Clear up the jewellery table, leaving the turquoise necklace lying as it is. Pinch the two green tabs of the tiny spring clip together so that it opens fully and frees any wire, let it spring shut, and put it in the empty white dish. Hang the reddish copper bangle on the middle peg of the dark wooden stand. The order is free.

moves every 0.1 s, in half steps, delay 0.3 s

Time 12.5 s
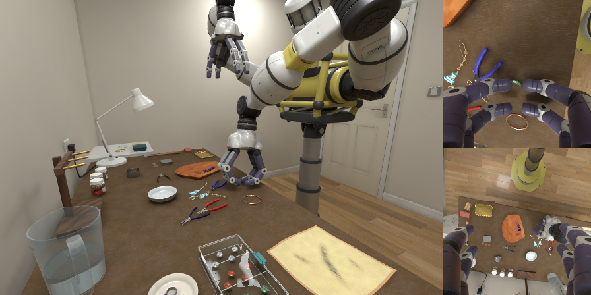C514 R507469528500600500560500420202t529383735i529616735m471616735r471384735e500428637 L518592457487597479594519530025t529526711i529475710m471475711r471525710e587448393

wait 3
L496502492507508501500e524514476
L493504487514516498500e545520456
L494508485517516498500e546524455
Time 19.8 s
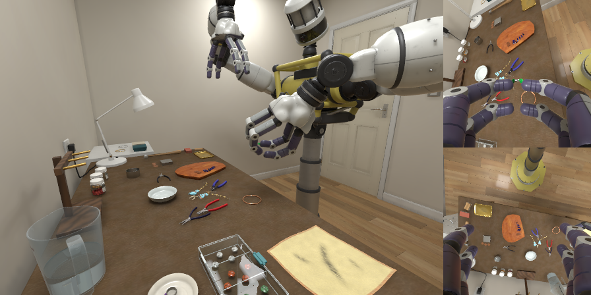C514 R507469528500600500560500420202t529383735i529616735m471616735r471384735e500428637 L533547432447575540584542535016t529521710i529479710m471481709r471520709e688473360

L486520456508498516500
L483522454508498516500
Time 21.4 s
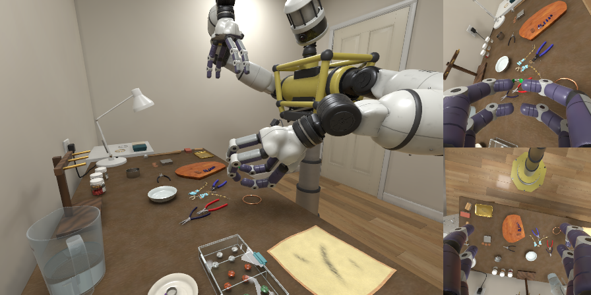C514 R507468528500600500560500420202t529383735i529616735m471616735r471384735e500428637 L510562410429560537571558540016t529521710i529479710m471481709r471520709e686524363

L462500513490496487500
L459498516488494483500
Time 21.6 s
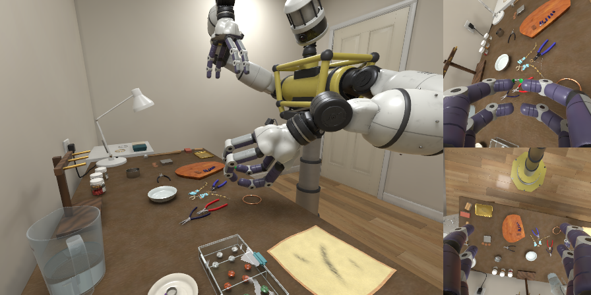C514 R507468528500600500560500420202t529383735i529616735m471616735r471384735e500428637 L507563410431564535573556540016t529521710i529479710m471481709r471520709e678528364

L458496518488494483500
L452496518488494480500
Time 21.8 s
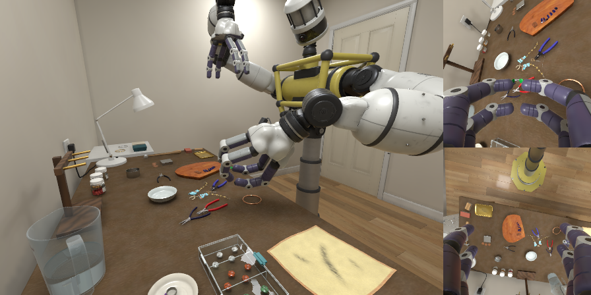C514 R507468528500600500560500420202t529383735i529616735m471616735r471384735e500428637 L503563411434568532574554540016t529521710i529479710m471481709r471520709e670532365

L447498522486494479500
L443498524485492478500
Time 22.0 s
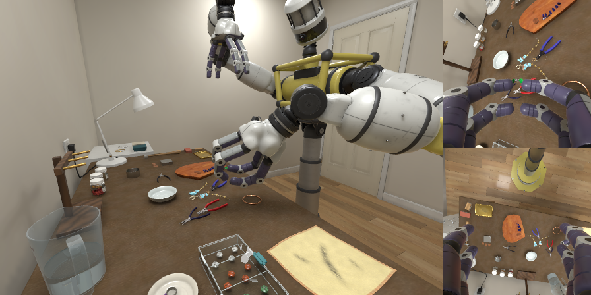C514 R507469527500600500560500420202t529383735i529616735m471616735r471384735e500428637 L500563413437572529576551539016t529521710i529479710m471481709r471520709e664534365

L439498526484492475500
L434496529483492474500
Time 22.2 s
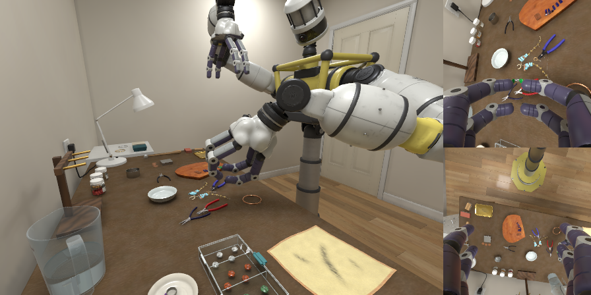C514 R507468527500600500560500420202t529383735i529616735m471616735r471384735e501428636 L494563415443579524580546538016t529521710i529479710m471481709r471520709e646537368

L428498530479490471500
L421498532479490468500
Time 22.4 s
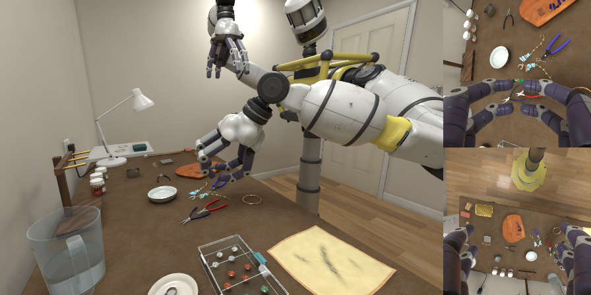C514 R507469528500600501560500420202t529383735i529616735m471616735r471384735e500428636 L488564417449584518583541538016t529521710i529479710m471481709r471520709e631537372

L417496534478490467500
L419498535478490467500
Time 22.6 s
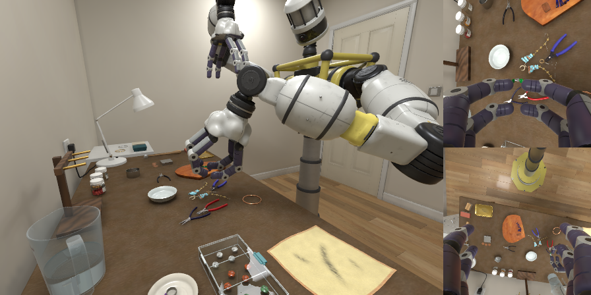C514 R507468528500600501560501420202t529383735i529616735m471616735r471384735e500428636 L481564420458590512586535538016t529521710i529479710m471481709r471520709e614534377

L420500536476490469500
L420500536477490471500e365426603
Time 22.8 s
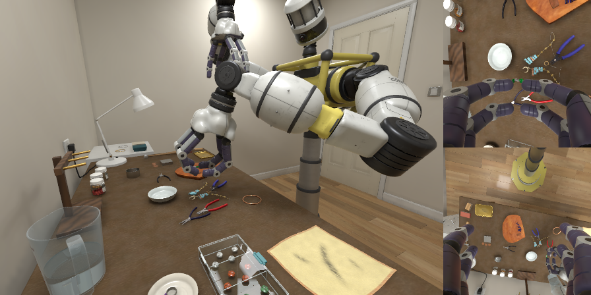C514 R507468527500600501560501420202t529383735i529616735m471616735r471384735e500428636 L475564422466594506588529538016t529521710i529479710m471481709r471520709e605532381

L426504533477492474500e384412599
L437512524479492478500e404418595
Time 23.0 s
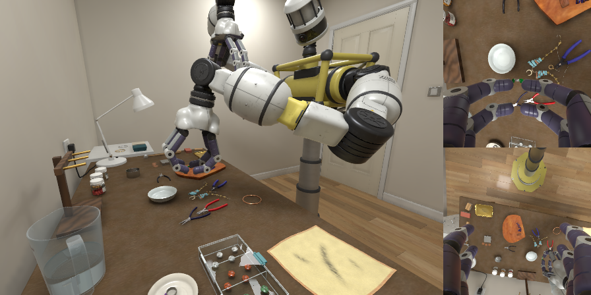C514 R507468528500600501560501420202t529383735i529616735m471616735r471384735e500428636 L464564426482598497590518540016t529521710i529479710m471481709r471520709e579522396

L443520521481494482500e420430598
L453538514486496486500e439454590
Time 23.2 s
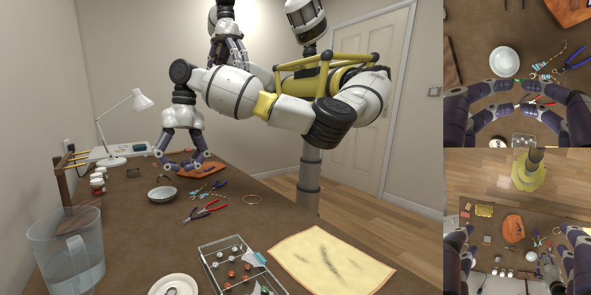C514 R507469528500600501560501420202t529383735i529616735m471616735r471384735e501428636 L456564430495599489590509542016t529521710i529479710m471481709r471520709e566512408

L465558506486496492500e460484573
L483566499491498498500
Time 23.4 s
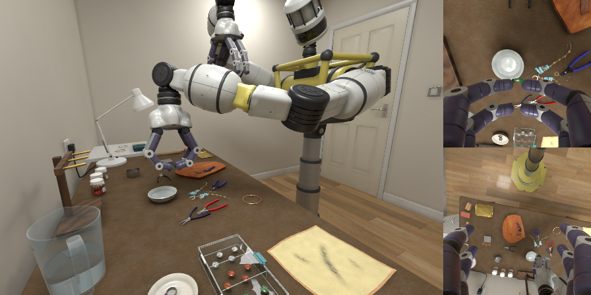C514 R507469528500600501560500420202t529383735i529616735m471616735r471384735e501428636 L450566432506598483590503544016t529521710i529479710m471481709r471520709e556504421

L494560495
L499538494
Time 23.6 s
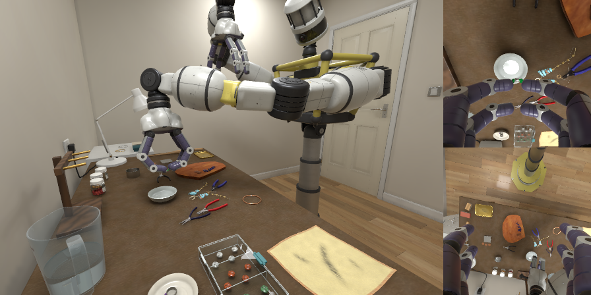C514 R507469528500600501560500420202t529383735i529616735m471616735r471384735e500428636 L446570433513597479589498546016t529521710i529479710m471481709r471520709e550500432

L501516498499502504500
hold
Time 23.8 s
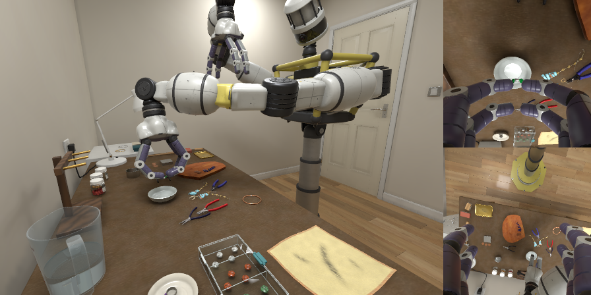C514 R507469528500600500560500420202t529383735i529616735m471616735r471384735e500428637 L445577433515596476588498547016t529521710i529479710m471481709r471520709e549503434

L500502500
hold
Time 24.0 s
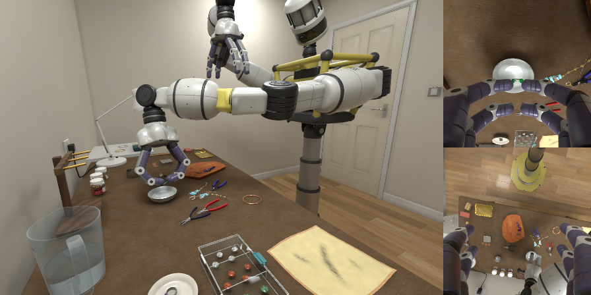C514 R507469527500600500560500420202t529383735i529616735m471616735r471384735e500428637 L445580432514596476589499546016t529521710i529479710m471481709r471520709e549504433

L497512498
L492522497
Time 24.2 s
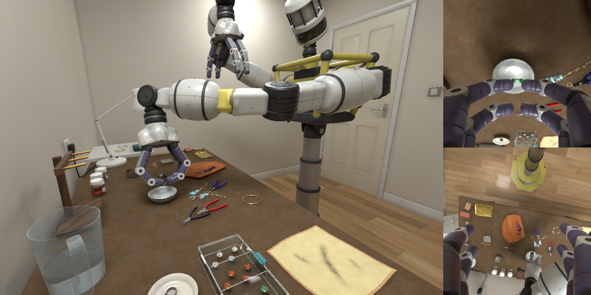C514 R507468528500600500560500420202t529383735i529616735m471616735r471384735e500428637 L445580432513596475589500546016t529521710i529479710m471481709r471520709e550504432

L491528495
L494526495
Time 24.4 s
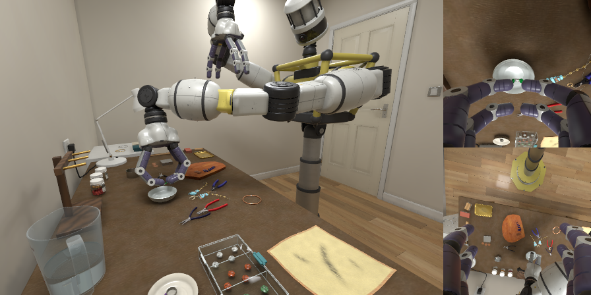C514 R507469528500600500560500420202t529383735i529616735m471616735r471384735e500428637 L445581432513596476589500546016t529521710i529479710m471481709r471520709e550504432

L497520498
L498516499
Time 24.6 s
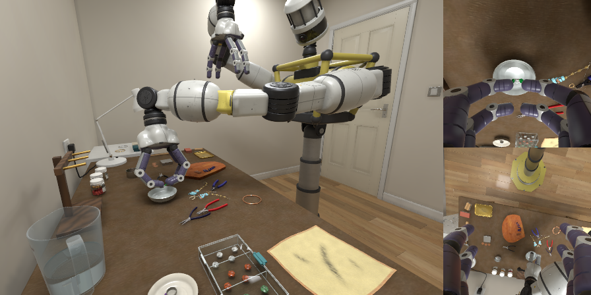C514 R507469528500600500560500420202t529383735i529616735m471616735r471384735e500428637 L444584432513596476589499546016t529521710i529479710m471481709r471520709e549505434

L497510500
hold
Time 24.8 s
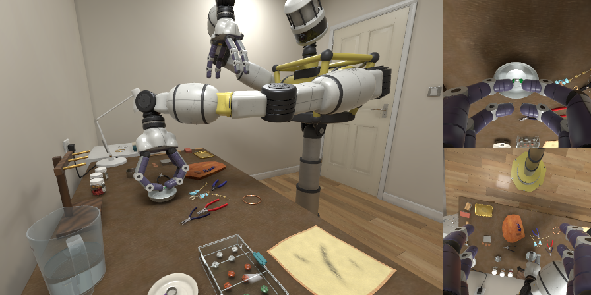C514 R507469528500600500560500420202t529383735i529616735m471616735r471384735e500428637 L443586431513596476589499546016t529521710i529479710m471481709r471520709e549506435

L500500500
hold
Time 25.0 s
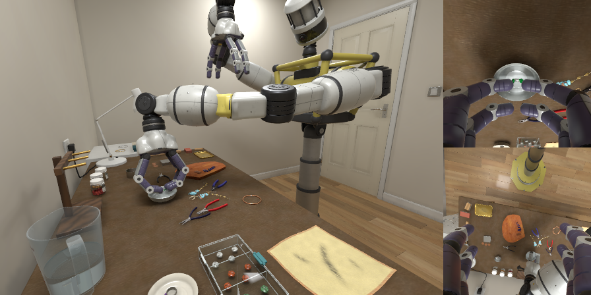C514 R507469528500600500560500420202t529383735i529616735m471616735r471384735e500428637 L443588431513596476589499546016t529521710i529479710m471481709r471520709e549507436

Lt500498500m500501500r500499500
Lt500499500i500501499
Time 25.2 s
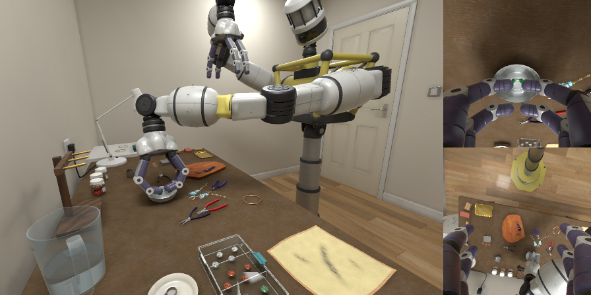C514 R507469528500600500560500420202t529383735i529616735m471616735r471384735e500428637 L443588431513596476589500546016t529521710i529479710m471481709r471520709e549507435

Lt500501500i500499500m500499500r500501500
Lt500503500i500497500m500497500r500503500
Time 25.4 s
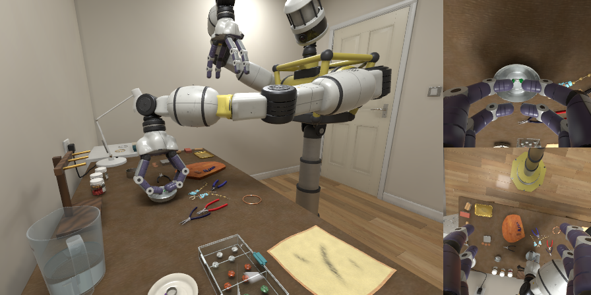C514 R507469528500600500560500420202t529383735i529616735m471616735r471384735e500428637 L443588431513596476589500546016t529521710i529479710m471481709r471520709e549507435

Lt500505500i500496500m500495500r500505500
Li500496500m500495501
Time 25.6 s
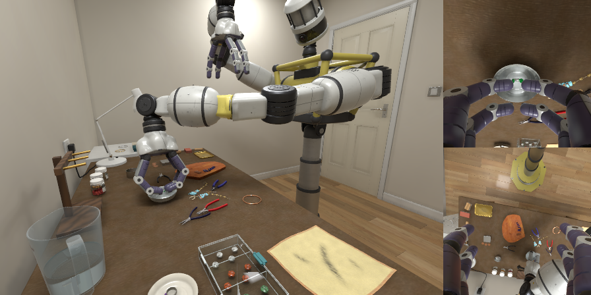C514 R507469528500600500560500420202t529383735i529616735m471616735r471384735e500428637 L443588431513596476589500546016t529521711i529479711m471481709r471519709e549507435

Lm500496501r500503501
Lr500502501
